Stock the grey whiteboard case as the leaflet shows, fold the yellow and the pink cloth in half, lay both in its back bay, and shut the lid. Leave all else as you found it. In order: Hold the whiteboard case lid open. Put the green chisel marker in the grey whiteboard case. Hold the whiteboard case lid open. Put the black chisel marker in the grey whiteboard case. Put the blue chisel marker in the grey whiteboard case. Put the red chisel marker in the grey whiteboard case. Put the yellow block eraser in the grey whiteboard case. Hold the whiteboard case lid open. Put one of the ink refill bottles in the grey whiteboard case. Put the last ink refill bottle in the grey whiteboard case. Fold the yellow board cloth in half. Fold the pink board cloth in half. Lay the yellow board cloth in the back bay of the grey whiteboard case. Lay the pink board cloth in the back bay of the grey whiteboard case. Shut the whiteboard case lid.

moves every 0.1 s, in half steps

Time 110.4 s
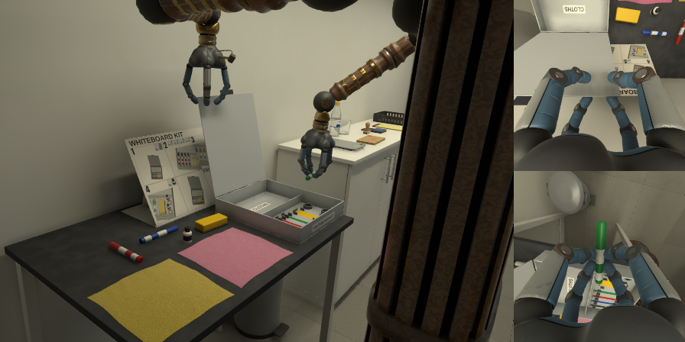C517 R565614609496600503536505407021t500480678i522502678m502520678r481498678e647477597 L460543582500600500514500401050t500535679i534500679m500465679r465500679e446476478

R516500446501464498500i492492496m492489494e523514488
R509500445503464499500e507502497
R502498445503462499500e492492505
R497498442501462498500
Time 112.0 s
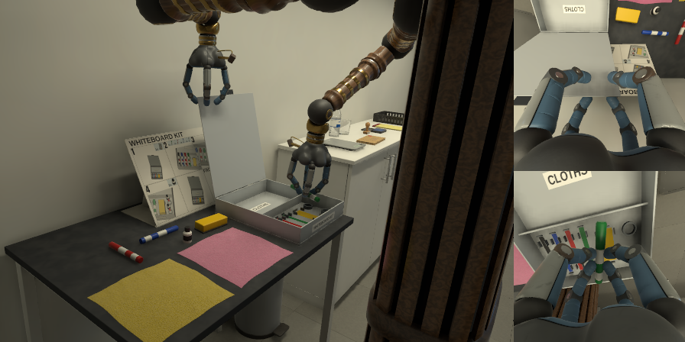C517 R549616559493600505600507495021t500480678i522502678m502520678r481498678e627487603 L460543582500600500514500401050t500535679i534500679m500465679r465500679e446476478

R469540442503466499500t500505497i495494498m494492496r506507497e424548506
R476558451503472499500t500506497i494493497m494491495r507507496e433558500
R486558469501482498500t500507496i493493496m494489494r509507495e454550496
R497544486500492500500i492493496
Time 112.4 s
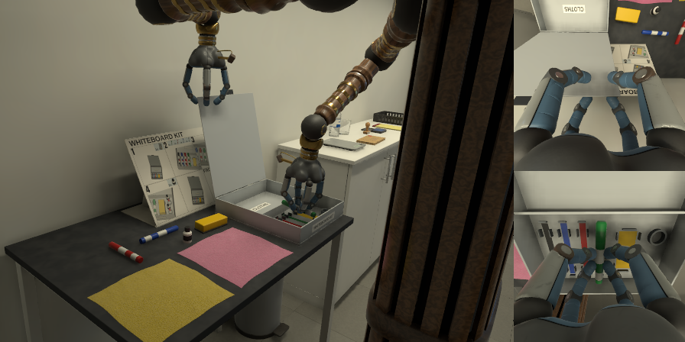C517 R545628550493600505599506514021t500480678i522502678m502520678r481498678e614498604 L460543582500600500514500401050t500535679i534500679m500465679r465500679e446476478

R500522496m493489494r509508495
R502506497
Rr508508496
hold
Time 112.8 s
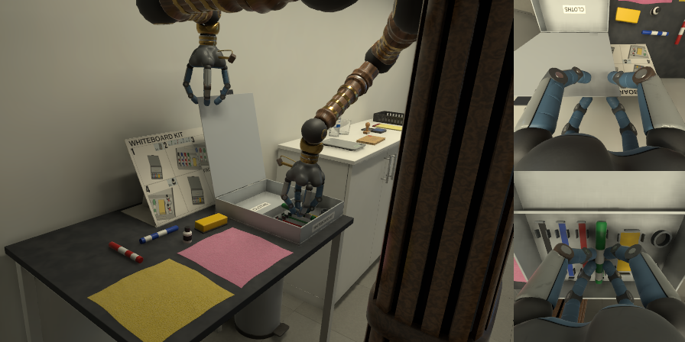C517 R545630550493600505599507514021t500480677i522502678m502520678r481498678e614500603 L460543582500600500514500401050t500535679i534500679m500465679r465500679e446476478

hold
hold
R505500499501496498500
R512502500500494500500
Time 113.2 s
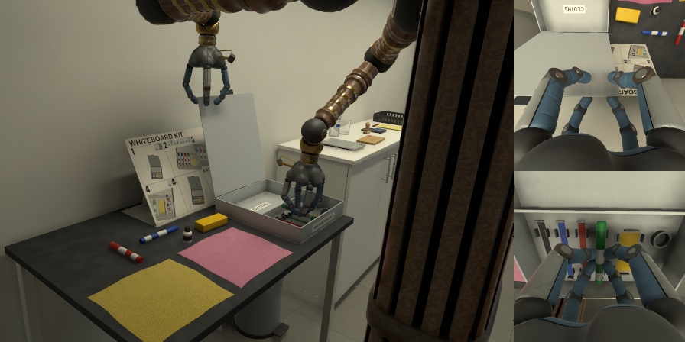C517 R545630551493600505599506516021t500480677i522502678m502520678r481498678e613500603 L460543582500600500514500401050t500535679i534500679m500465679r465500679e446476478

R510504499502494501500
R505504496
R500510496500500500500
R499516497
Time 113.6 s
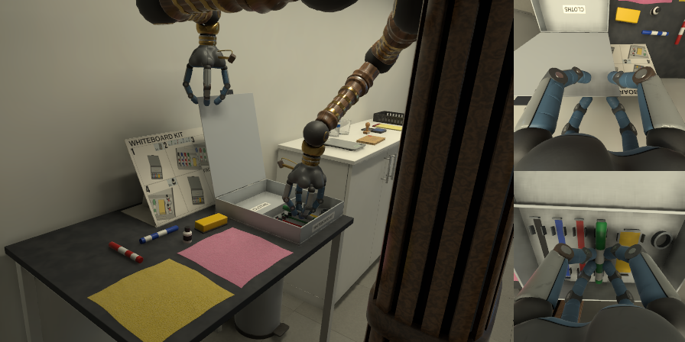C517 R546632551492600505598507517021t500480677i522502678m502520678r481498678e614500603 L460543582500600500514500401050t500535679i534500679m500465679r465500679e446476478

R502514497
R503508495499500497500
R503504495496500495500
R502504497494500494500
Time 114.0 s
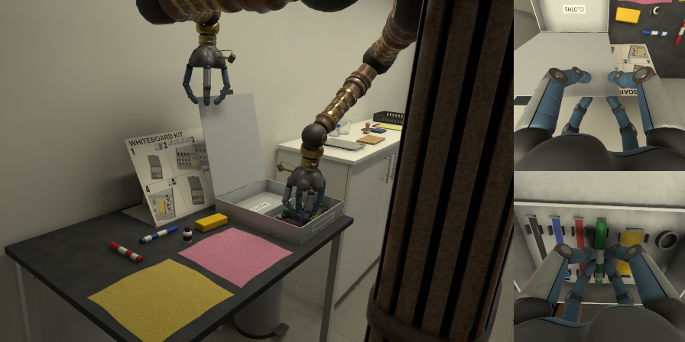C517 R547634550495600503598505517021t500480677i522502678m502520678r481498678e612501603 L460543582500600500514500401050t500535679i534500679m500465679r465500679e446476478

R500506500495500492500
R497506501495500492500t500505497i495496498m496492496r506504497
R498502499496500495500t500502499i498498499m498497499r502502499
Rt500499500i501500500m500501500r499500500e496500500
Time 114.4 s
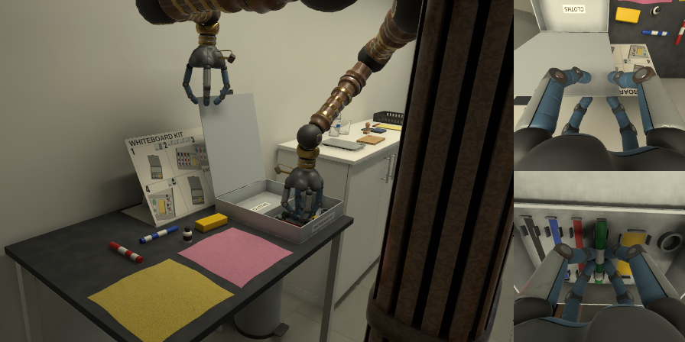C517 R547636550499600500599501517022t500479678i523502679m502521678r481497678e608500604 L460544582500600500514500401050t500535679i534500679m500465679r465500679e446476478

Rt500499500i501500500m500501500
Rt500498500i502499500m499502500r498501500
Rt500498500i502499500m499503500r497501500
Rt500494500i506499500m499507500r492501500
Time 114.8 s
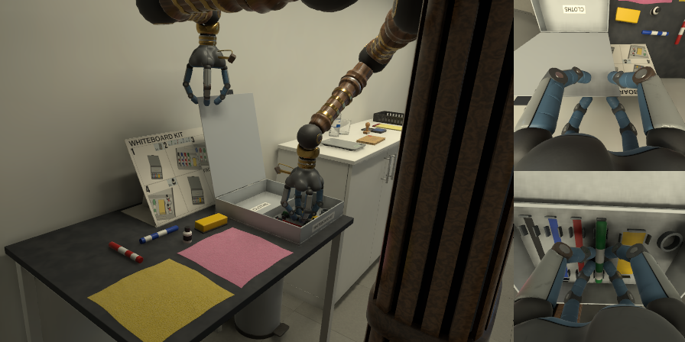C517 R547635550499600500599501517027t500477678i525502679m502524678r478497678e608500604 L460543582500600500514500401050t500535679i534500679m500465679r465500679e446476478

Rt500493501i506498500m498507500r491502501
Ri504498500r493502501
Rr497502501
hold
hold
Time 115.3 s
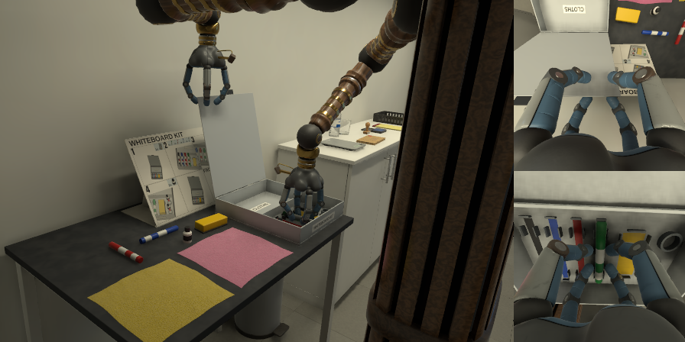C517 R547636550499600500599501517040t500470679i530500679m501530679r471500679e608500604 L460543582500600500514500401050t500535679i534500679m500465679r465500679e446476478

R501476498
R502452501500502500500
R509430512500510500500e522444511
R517418526500518500500t500497500i503500500m499503500r497500500e543430509 L504498493
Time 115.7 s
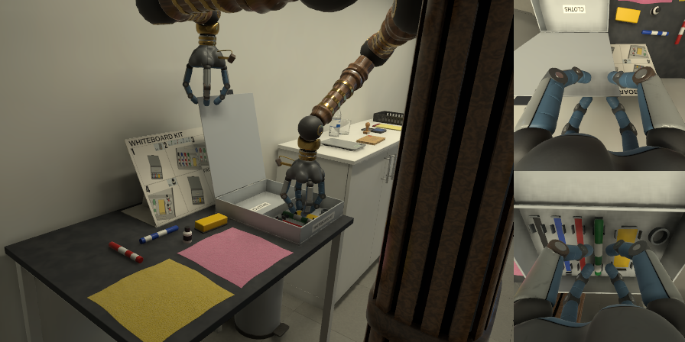C517 R547627552499600500599501514040t500470679i530500679m501530679r471500679e611493605 L460544582500600500514500401050t500535679i534500679m500465679r465500679e446476478

R526428546498526499500t500491500i509500500m499509500r491500500e561430504 L519494483
R535448558498534499500t500486500i514500500m500514500r486500500e568440496 L537492469
R537470564500538500500t500483500i517500500m500517500r483500500e568454491 L558490453
R537484564500538500500t500483500i519500500m500518500r481500500e563466488 L574490439502500501500
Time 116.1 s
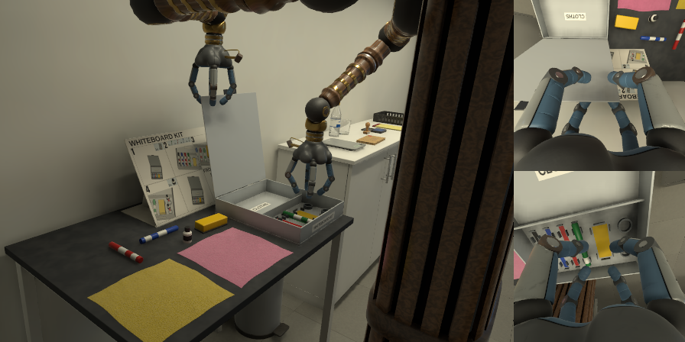C517 R554615564499600499599501490066t500457679i542500678m500542678r458500679e626480604 L467542577499600500514500401050t500535679i534500679m500465679r465500679e442477474

R537492564498538499500t500483500i519500500m500519500r481500500e562476486 L584494433504500505500
R535496563497538501500t500482500i519500500m500519500r481500500e560486482 L586500430505500508500
R537498564500536500500t500484500i517500500m500517500r483500500e575510472 L588506431508500510500
R537500564500536500500t500490500i511500500e572522468 L589516432511500513500
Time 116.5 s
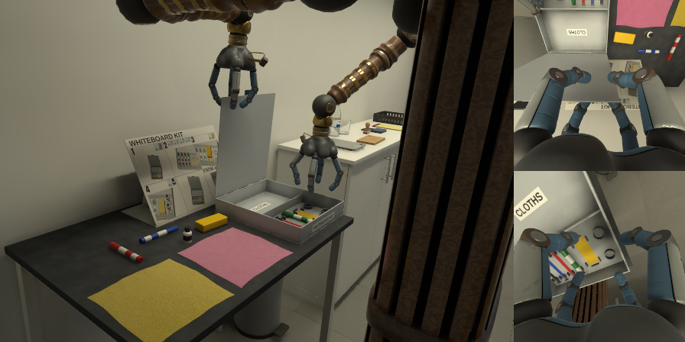C517 R562614578499600498593501462110t500435679i564500679m500564679r436500679e641477600 L485542563493600506514507401050t500535679i534500679m500465679r465500679e437478468

R537500564500538500500e555510474 L588524431510500515500
R536498565500538500500e539498481 L585530432511500516500
R532498563498536499500e527498486 L581538434513500517500
R524498561498536499500 L580544436513500517500
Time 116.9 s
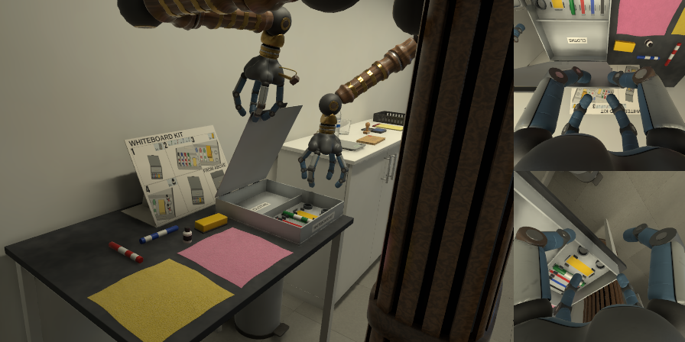C517 R570614593498600497578500438120t500431679i569500679m500570679r430500679e652478594 L504549549480597516512518402050t500535679i535500679m500465679r465500679e439480470

R521498559500536500500 L574548442513500517500
R516498559500538500500 L568550445511502516500
R510498557500538500500 L553538457508502514500e537520536
R504498556500536500500 L536526470507500509500i500500499e529508529
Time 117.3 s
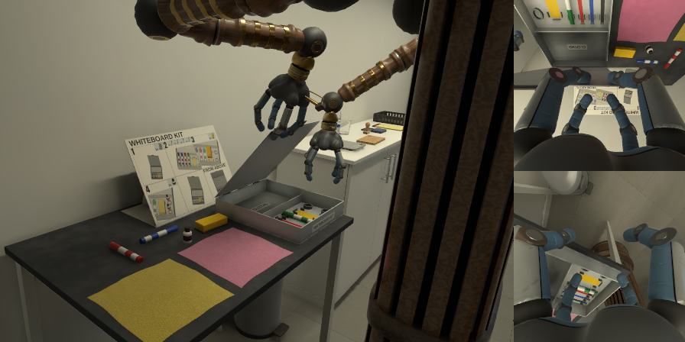C517 R573614606497600497557499418120t500431679i569500679m500570679r430500679e655479592 L518559538468592525508529405050t500535679i535500679m500465679r465500679e446485477

R498498555498536499500 L517512482e515506514
R492498553498536499500 L505502491500500500500
R483496553500536500500
R480498549500538500500 Lt500500499
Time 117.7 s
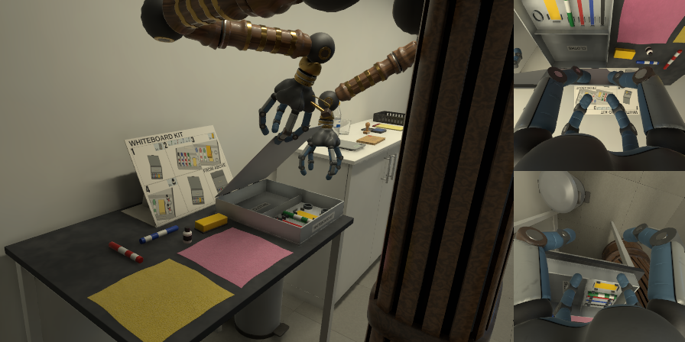C517 R571614619497600496533497406120t500431679i569500679m500570679r430500679e653482593 L520561536467591526508530405050t500535679i535500679m500465679r465500679e448485479

R475496550498538499500
R470498547498536499500
R461498546499536497500e450518521 Lt500499500i499499500
R456498546499536497500e445516523 L499498497
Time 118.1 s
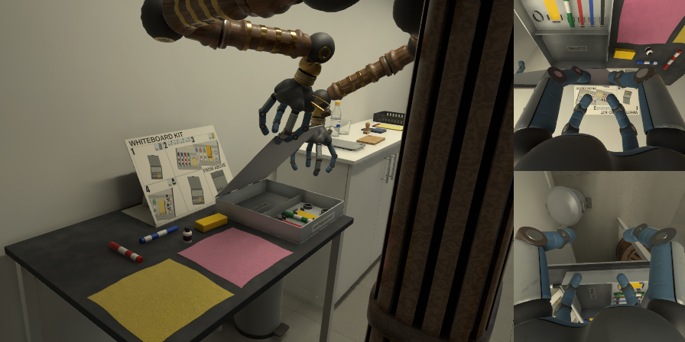C517 R565614630497600495504495400120t500431679i569500679m500570679r430500679e646486596 L520561536467591526508530405050t500535679i535500679m500465679r465500679e448485479

R448496544500536500500e443518522
R445498542500538500500
R442496542500538500500
R443498541499536497500
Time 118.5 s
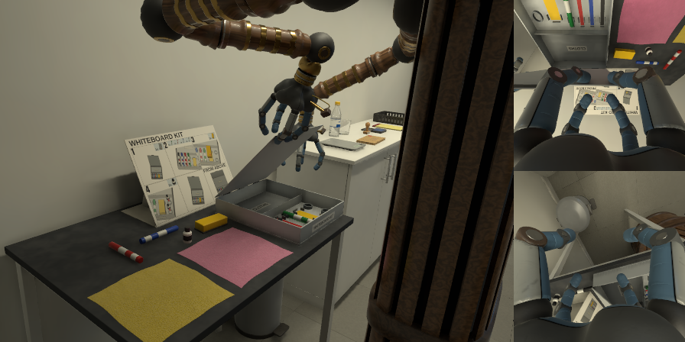C517 R553614640496600494476493403120t500431679i569500679m500570679r430500679e635490600 L520561536467591526508530405050t500535679i535500679m500465679r465500679e448485479

R443498538499536497500
R440496534498536499500e428518515 Li499500500
R440496530498536499500e430514512
R440496527501536498500e428516511
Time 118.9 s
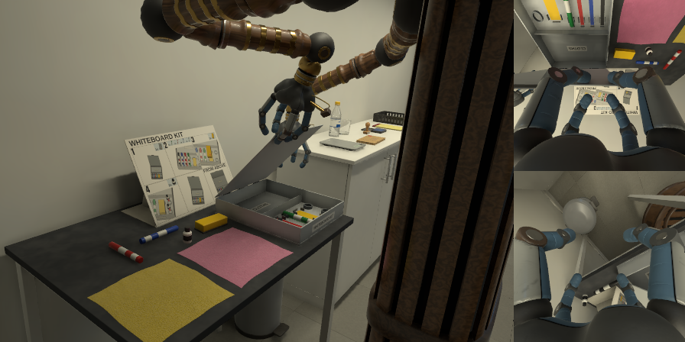C517 R540614649496600493450492414120t500431679i569500679m500570679r430500679e620494603 L520561537467591526508530405050t500535679i535500679m500465679r465500679e448485479

R441498521501536498500e433518507 Li498499500
R442496515498538499500e434516505
R442498507498538499500
R441498502498536499500
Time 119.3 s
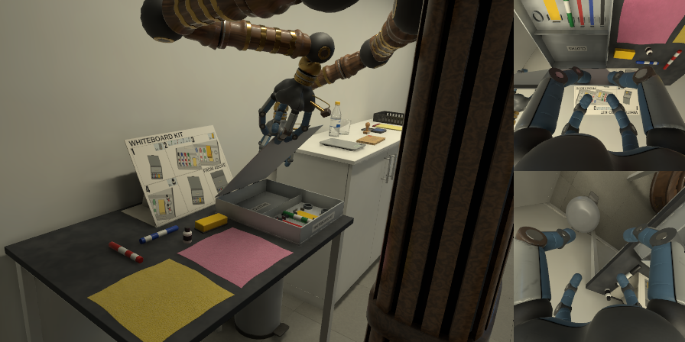C517 R526614653495600493427491432120t500431679i569500679m500570679r430500679e607496605 L520561536467591526508530405050t500535679i535500679m500465679r465500679e448485479

R441496490498536499500
R440496480499536497500
R440498469499536497500e448506497
R439502457498536499500e450504498
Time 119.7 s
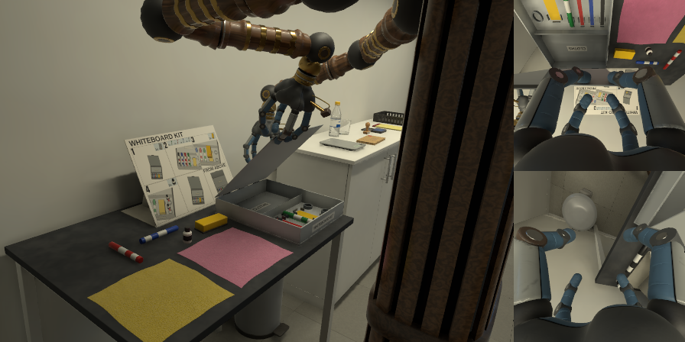C517 R513614649495600492411492455120t500431679i569500679m500570679r430500679e597498605 L520561536467591526508530405050t500535679i534500679m500465679r465500679e448485479

R436510448498536499500e449510495
R433520441498536499500e444518492
R436536439498528499500 Li499500499
R444548441498520499500
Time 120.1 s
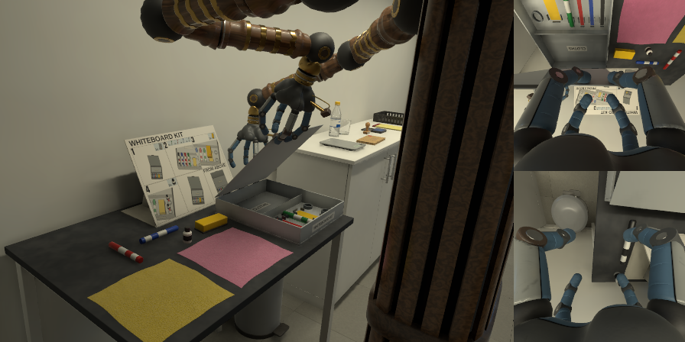C517 R499619638494600492402493479120t500431679i569500679m500570679r430500679e587500603 L520561536467591526508530405050t500535679i534500679m500465679r465500679e448485479

R462548454 Li500500499
R478534471500504500500
R493516484
R500504493 Li499500500
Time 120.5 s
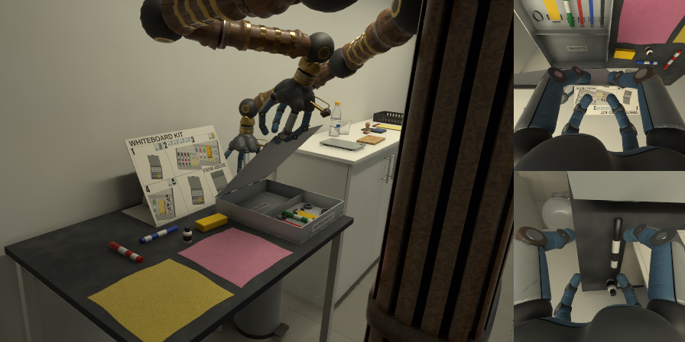C517 R493628631495599491401493484120t500431679i569500679m500570679r430500679e581506601 L520561537467591525508530405050t500535679i535500678m500465679r465500679e448485479

hold
hold
R498508496500498500500
R497520493e478516489
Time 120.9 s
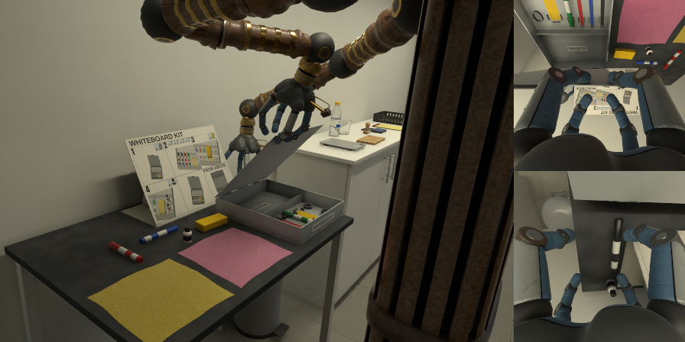C517 R493629631494599491402493484120t500431679i569500679m500570679r430500679e581507600 L520561536467591526508530405050t500535679i535500679m500465679r465500679e448485479

R498524492e478518489
R497520493e481516489
R495516488
R495510485
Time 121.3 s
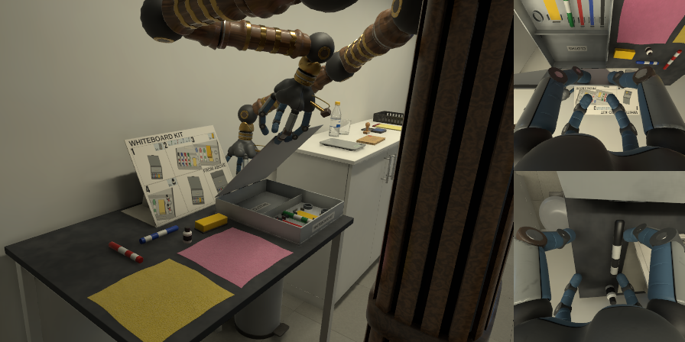C517 R492634630494599491402493483120t500431679i569500679m500570679r430500679e578509599 L520561537467591526508530405050t500535679i535500679m500465679r465500679e448485479

R494510487504500500500
R494510490507500497500 Li499499500
R498510492510500492500
R501508498512500491500
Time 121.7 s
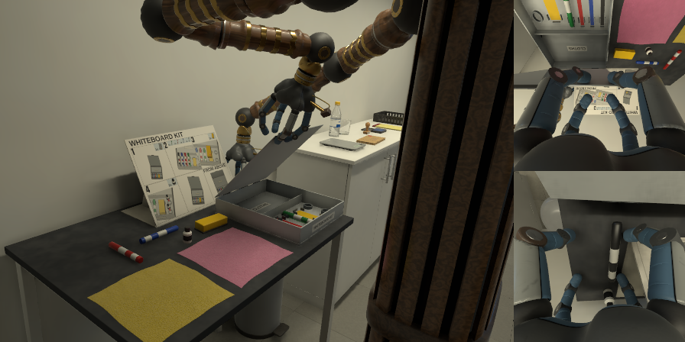C517 R491637628497600495401496483120t500431679i569500679m500570679r431500679e575510598 L520561536467591526508530405050t500535679i535500679m500465679r465500679e448485479

R503508502510500494500
R509508505
R509506505501500498500
Rt500503500i497499501m500497501r502499501
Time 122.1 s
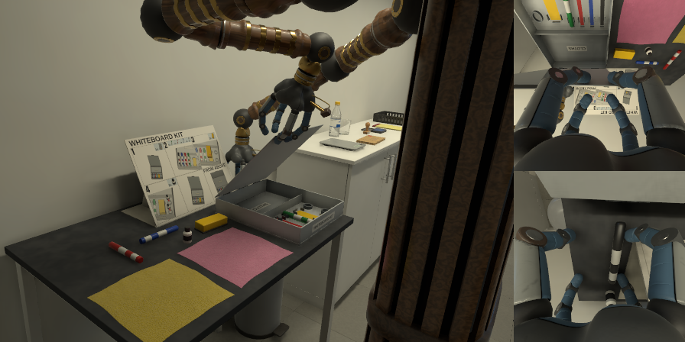C517 R491637629500600500401500483120t500431679i571502678m500570678r433501678e573509598 L520561536467591526508530405050t500535679i535500679m500465679r465500679e448485479

Rt500508500i490498501m500491501r508499501
Rt500512500i488498500m499488500r512499500
Rt500512500i488498500m499488500r512499500
Rt500512500i488498500m499488500r512499500
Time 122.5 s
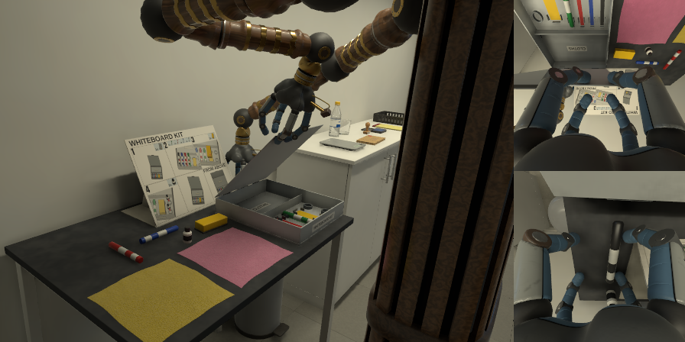C517 R491637630500600500401500483100t500442679i567501679m500561679r438501679e574509598 L520561536467591526508530405050t500535679i535500679m500465679r465500679e448485479

Rt500512500i488499500m500488500r512499500 Lt500501500i499500499
Rt500512500i488499500m500488500r512499500
Rt500512500i488500500m500487500r512500500
Rt500512500i487500500m500487500r513500500 Lt500499500
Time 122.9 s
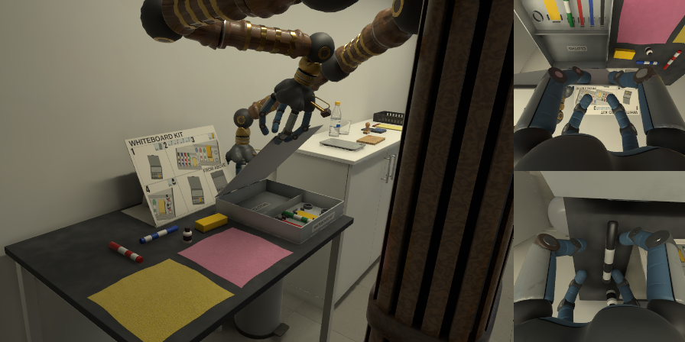C517 R492637630500600500401500483073t500457679i560501679m500549679r447501679e574509598 L520561536467591526508530405051t500536679i535500679m500465679r465500679e448485479

Rt500512500i487499500m500487500r513499500 Lt500499500
Rt500512500i487499499m500487499r514499499
Rt500512500i486499499m500486499r515499499
Rt500512500i486499499m500487500r514500499
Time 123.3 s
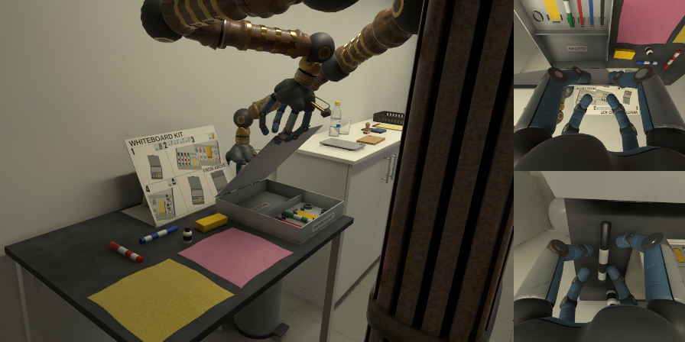C517 R492637630500600500401500483043t500472679i551500679m500534679r458500680e574509598 L520561536467591526508530405050t500535679i535500679m500465679r465500679e448485479

Rt500506500i487500500m500488500r514500500
Rt500506500i487500500m500488500r514499499
Ri487500500m500494500r516499499 Li500499500
Rt500501499i487500499m500498499r517499498
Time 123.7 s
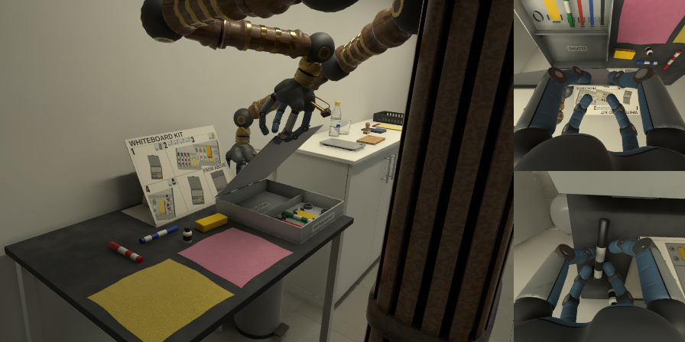C517 R492637631500600502401500483024t500479680i536500679m500523680r464501682e574509598 L520561536467591526508530405050t500535679i535500678m500465679r465500679e448485479

Rt500500499i487500499r518499497 Li500499501
Ri487500500r514499497
Ri501500500r513499497
Rt500503498i497499497m500495498r511500495
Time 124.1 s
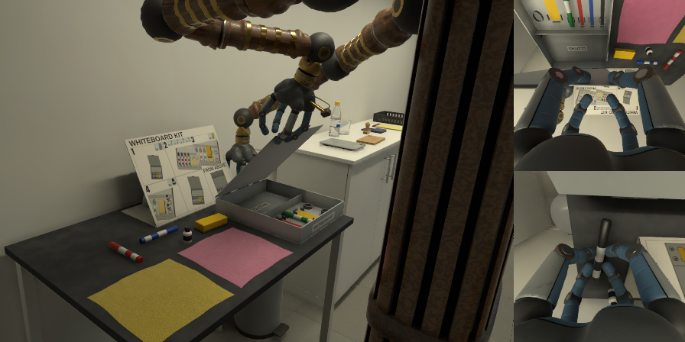C517 R492637631500600502401500483024t500479679i526501680m500522679r470500682e574508598 L520561536467591526508530405050t500535679i535500680m500465679r465500679e448485479

Rt500506497i493499494m500491496r515500492
Rt500509496i488499493m500488494r517500491
Rt500507497i489498495r512501494 Li499500499
Ri491497496m499488494r508503497
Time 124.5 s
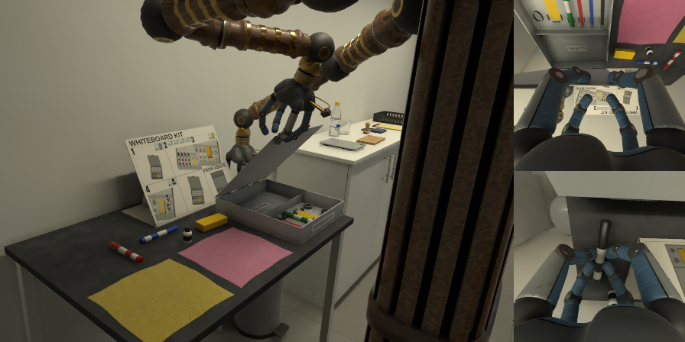C517 R492637631500600501401500483019t500482678i524503677m501520678r479497677e574509598 L520561536467591526508530405050t500535679i535500679m500465679r465500679e448485479

Ri492496497r506505498
Li499499499
Lt500499499
Rt501507497i492495497r505506498
R499502490 L498496499
R504484493 L488486509498500496500t500499500
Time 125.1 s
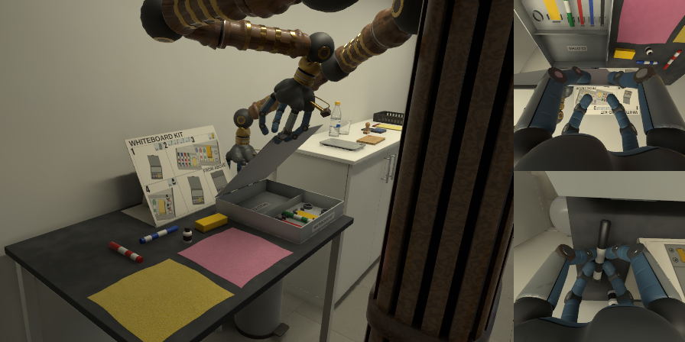C517 R492637630500600501401500483019t500482678i524502678m502520678r479498678e574509598 L520561537467591525508529405050t500535678i535500679m500465679r465500679e448485479

R509460501m498488494r505507498 L472474520493500491500
R514428515e521456519 L453458535489500487500
R518406520e528442524 L442450547489500484500
R525398524t501507496i492495496e535440523 L431448554488500481500i499500500
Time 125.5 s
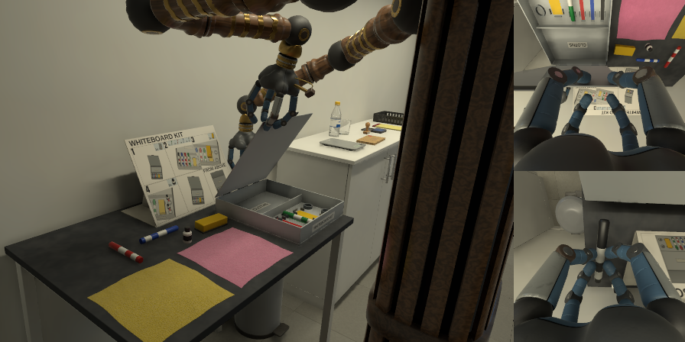C517 R495621634500600501401500483019t500482678i524502678m503520678r479499678e580500602 L509552546477596518511520403049t500534679i535500678m500465679r465500679e442482473

R534402529t501507496m496487493e540446519 L424450557486500480500
R555420540t501507496e549456515 L420456560485500482500
R576444545t501507496i492494496e558468511 L419466561487500483500
R593470544t501507496e566484507 L419474561489500484500
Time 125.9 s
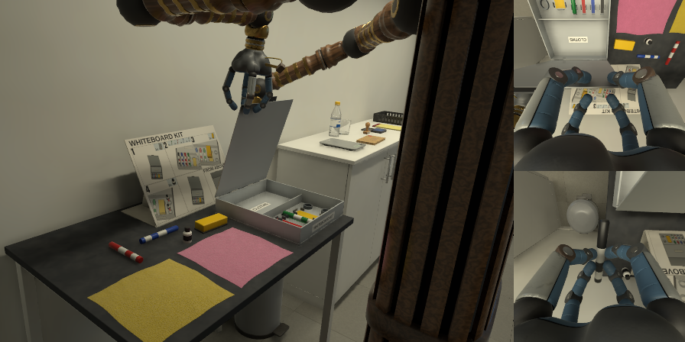C517 R508607643500600501401500483019t500482678i524502678m503520678r479499678e593488606 L492544559491599506513507401049t500534679i534500679m500465679r465500679e438478469

R602488532t501507496e571494502 L418480560492498486500t500501500i501500500
R604496508t501507496e577492499 L419488559494498490500
R605498481t501507496e584490496 L423496555495500492500
R598498456500504500500t501507496e589488490 L429498549498500496500
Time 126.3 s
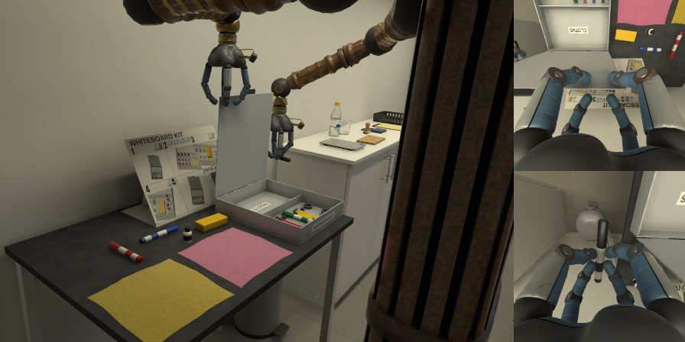C517 R531606644500600500401500483019t500481678i524501678m503520678r479499678e613484606 L475542572500600500514500401050t500535679i535500679m500465679r465500679e440477472

R591498440497510501500t501507496m495487493e588490485 L434502545500500500500
R583498435496522502500t501507496i493494497r505505498e583492482 L437504544502500501500
R575498440495532504500t501507496e574494481 L439498543
R567500447492536505500t501507496e572500477 L455466533
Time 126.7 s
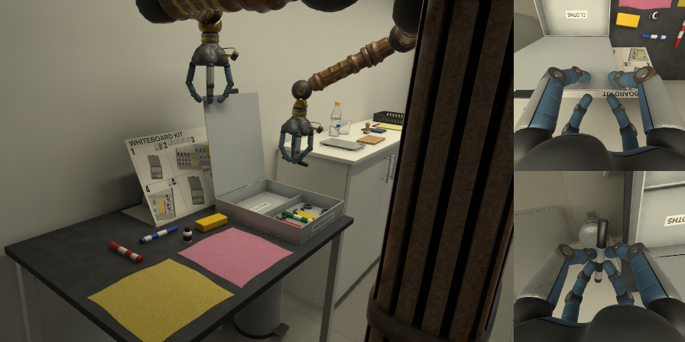C517 R549606631497600499400497502019t500481678i525501678m503519678r479498678e633481602 L461541582501600499514499401050t500535679i535500679m500465679r465500679e445476478

R557498455491536504500t501508496e563506477 L469434521
R552496459491536504500t501508496m495486492e555508477 L481432512
R549498461491536504500t501508496e551506477 L490452506
R545498464491536504500t501508496 L496476500
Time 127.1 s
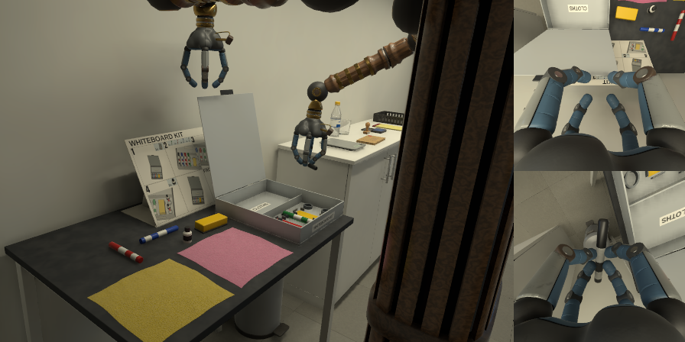C517 R560606622492600494405494529019t500481678i525501678m503519677r479498678e647481597 L457529586500600500514500401050t500535679i535500679m500465679r465500679e448469481

R539498465492536502500t501508496m495487493
R535500465492536502500t501508496 L500500496
R530498465492536502500t501508496
R525498461489536503500t501508496e534510478
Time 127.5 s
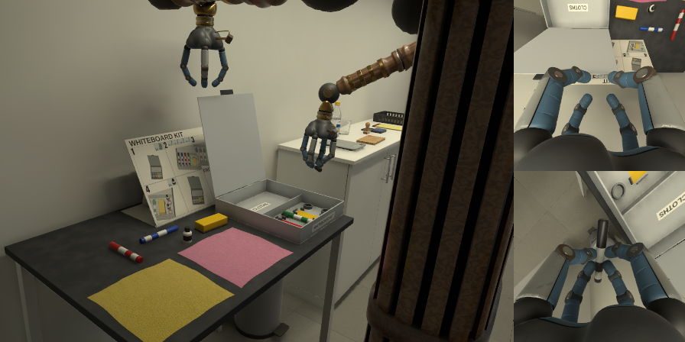C517 R567606615488599491416495555019t500481678i525501678m503519677r479498678e658482590 L457529586500600500514500401050t500535679i535500679m500465679r465500679e448468481

R521498461489536503500t501508496e527508481
R515498460490536501500t501508496
R510498459490536501500t501508496
R506498459488536500500t501508496
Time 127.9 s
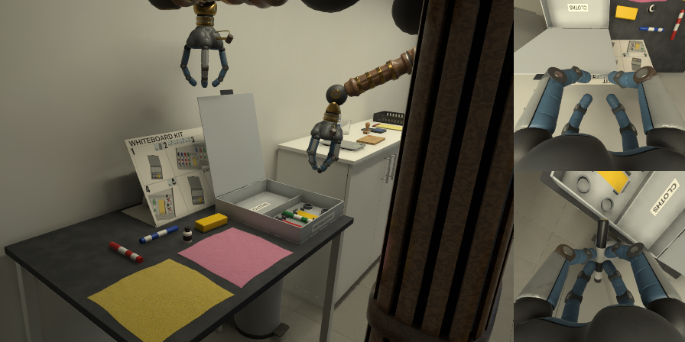C517 R569606607484598487435500576019t500481678i525501678m503519677r479498678e665483586 L457529586500600500514500401050t500535679i535500679m500465679r465500679e448468481

R504498458488536500500t501508496
R499498458488534500500t501508496m494487493
R496498456488534500500t501508496
R492498455488534500500t501508496e512514488
